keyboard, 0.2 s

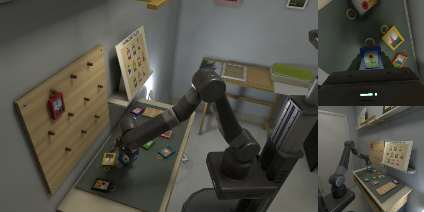R -110 866 742, -10 99 10, -73 -15 66, 57. Base. Camera 953, 3 59 81, 100 -6 0

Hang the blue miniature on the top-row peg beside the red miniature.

> a6 r34 s3 i4 e4 j6 x10
